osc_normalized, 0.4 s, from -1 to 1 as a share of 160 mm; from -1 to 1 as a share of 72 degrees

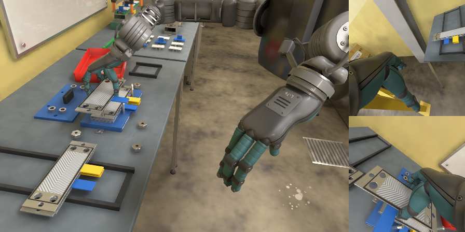R 574 -304 113, 2 -1 -100, 76 -65 2, 71, tips 15 4 125, 24 89 125, 6 89 125, -10 43 56. L 496 235 229, 0 0 -100, -100 0 0, 96, tips 15 12 123, 21 -106 124, 4 -106 125, -12 -107 122. Base. Camera 792 433 533, -46 -69 -56, -85 53 5

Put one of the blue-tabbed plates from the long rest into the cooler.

[-0.288, -0.320, -0.071, 0.000, 0.000, 0.000, -0.17, 0.000, 0.000, 0.000, 0.000, 0.000, 0.000, 0.000, 0.000, 0.000, 0.000, 0.000, 0.000, 0.000, 0.000, 0.000, 0.000, 0.000, 0.000, -1.00, 0.000, 0.000, 0.000, 0.000, 0.000, 0.000, 0.000, 0.000, 0.000, 0.000, 0.000, 0.000, 0.000, 0.000, 0.000]
